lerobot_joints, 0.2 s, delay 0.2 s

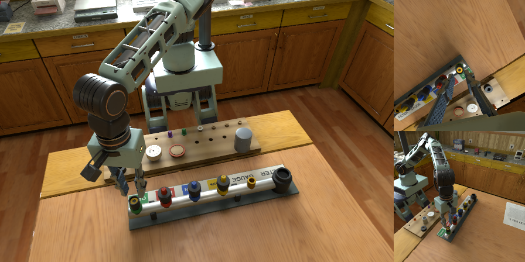R joints -6 51 -52 71 39 75 -23, 589 -219 137, 0 0 -100, -35 -94 0, 30. Torso joints 351. Base. Camera 976 -138 694, -69 15 -71, 23 97 -2
{"j1.pos": -6.2, "j2.pos": 50.6, "j3.pos": -51.5, "j4.pos": 71.0, "j5.pos": 38.6, "j6.pos": 75.5, "j7.pos": -23.1, "grip.pos": 22, "t1.pos": 351.5, "forward.pos": 0.0, "left.pos": 0.0, "turn_left.pos": 0.0}

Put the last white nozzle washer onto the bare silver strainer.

{"j1.pos": -21.3, "j2.pos": 37.0, "j3.pos": -56.3, "j4.pos": 93.1, "j5.pos": 32.8, "j6.pos": 67.9, "j7.pos": -27.7, "grip.pos": 22, "t1.pos": 352.2, "forward.pos": 0.0, "left.pos": 0.0, "turn_left.pos": 0.0}
